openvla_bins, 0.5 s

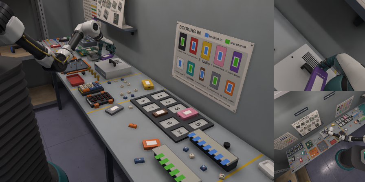R -199 -233 1433, -1 87 49, 72 -33 61, 84, tips 15 -3 125, 23 96 127, 6 95 125, -10 43 56, -22 42 51. Base. Camera 634, 1 -87 -49

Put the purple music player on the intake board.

129 128 129 128 128 128 184 128 128 128 128 128 128 128 128 128 128 128 128 128 128 128 118 109 125
